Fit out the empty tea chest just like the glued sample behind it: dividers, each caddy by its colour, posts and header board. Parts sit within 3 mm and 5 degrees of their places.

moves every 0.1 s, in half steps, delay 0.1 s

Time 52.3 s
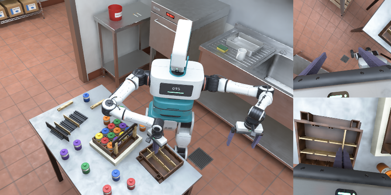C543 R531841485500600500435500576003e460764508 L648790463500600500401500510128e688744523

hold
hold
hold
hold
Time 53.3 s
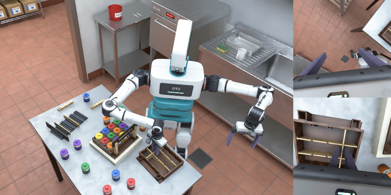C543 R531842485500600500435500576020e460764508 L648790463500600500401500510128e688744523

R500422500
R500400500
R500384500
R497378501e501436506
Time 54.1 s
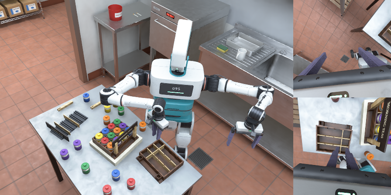C543 R529799486500600500437500578026e459743511 L648790463500600500401500510128e688744523

R409458538500524500500
R395490545502526501500
R387512549502528501500
R386524551502530501500e421528606
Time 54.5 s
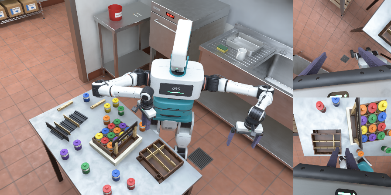C543 R511788494501600499450501587026e445741524 L648790463500600500401500510128e688744523

R386526551502530501500
R387526549502530501500
R385528548502530501500
R384528550502530501500
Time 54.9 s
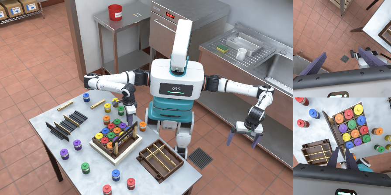C543 R486793505501600499471501596026e429749549 L648790463500600500401500510128e688744523

R386526551502528501500
R387526549501528503500
R387526549502530504500
R387526549502530501500
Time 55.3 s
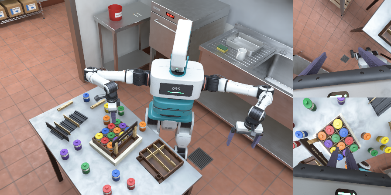C543 R462799515501600499492501600026e425757577 L648790463500600500401500510128e688744523

R385526548502530501500e519526590
R385526548501528503500e521516577
R385526548501528503500e523492573
R384526550501530503500e524472564 Le500500500
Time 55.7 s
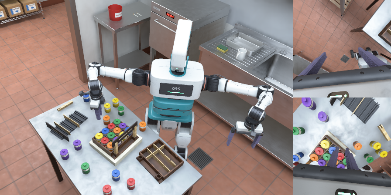C543 R437805526501600500514500599026e429762597 L648790463500600500401500510128e688744523

R384524550501530503500
R384524547501530503500
R385526545501528503500
R385530548501528503500
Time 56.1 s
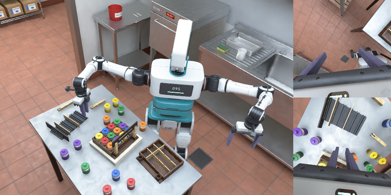C543 R413810537501600500536500593026e433758608 L648790463500600500401500510128e688744523

R389534546501528503500e498504499
R405552540501524503500
R428572528501518503500
R456582516502510504500
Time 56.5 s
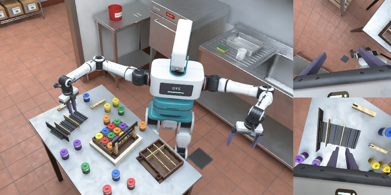C543 R390818547502600500554499584026e433758608 L648790463500600500401500510128e688744523

R478578507501504503500
R492562502501502503500
R497540498
R499520497e501506503
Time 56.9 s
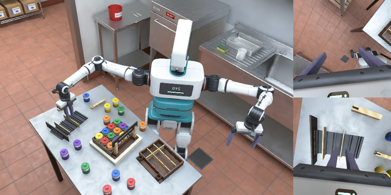C543 R384834550501600500558499581026e432758606 L648790463500600500401500510128e688744523

R500506500499500502500e502508504
hold
R500500500
hold
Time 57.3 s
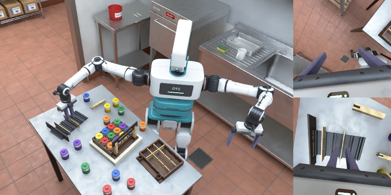C543 R384836550500600500558500581026e432759606 L648790463500600500401500510128e688744523

R501510498
R501518498
R500524500
R500526500
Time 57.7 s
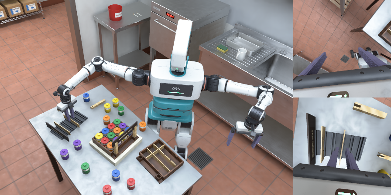C543 R384838549500600500558500581026e432759606 L648790463500600500401500510128e688744523

R500524500
R500518500500500500474
R498510499
R500504500
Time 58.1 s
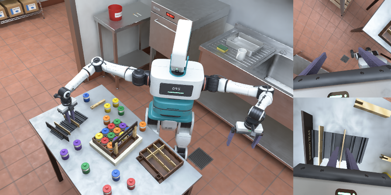C543 R384843549500600500558500581026e432759605 L648790463500600500401500510128e688744523

hold
hold
hold
hold
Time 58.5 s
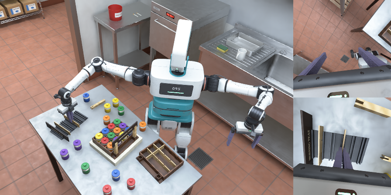C543 R384844549500600500558500581003e432759605 L648790463500600500401500510128e688744523

hold
R500484500
R500464500
R501442498
R504426491500498500500e503500507
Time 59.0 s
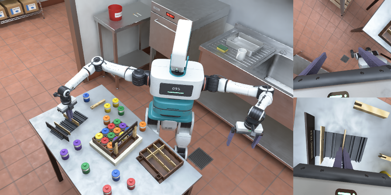C543 R384839550500600500558500581003e432759606 L648790463500600500401500510128e688744523

R512428472500494500500e496504492
R520442449500490500500
R532466418497486501500
R539488396496482502500
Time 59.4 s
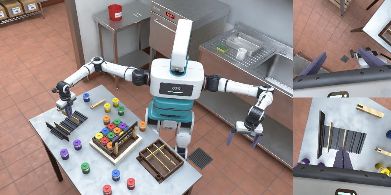C543 R387824541499600499554501584003e431759604 L648790463500600500401500510128e688744523

R544498385496480502500
R546498382496480502500
R546498382494480501500
R546500382494480501500
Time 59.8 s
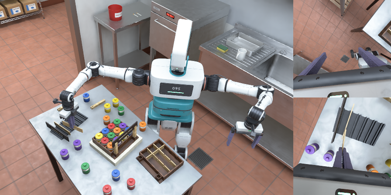C543 R397824516498600497541504591003e427758591 L648790463500600500401500510128e688744523

R547500380494480501500
R549500381493480503500
R552498383493478503500
R557498387493478503500
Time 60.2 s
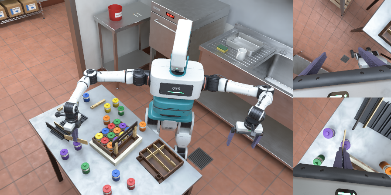C543 R407824490498600493526508596003e425759571 L648790463500600500401500510128e688744523

R566498392493476500500e512500419
R575498399493474500500e515496424
R586498408492474502500e518498430
R598498419492474502500e519502440
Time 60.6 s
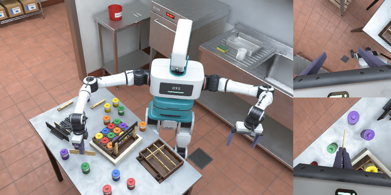C543 R423823467499599488508512599003e427759552 L648790463500600500401500510128e688743523

R609498436493472500500e518500452
R617498451494472498500
R622498469492472497500
R625498486492474497500
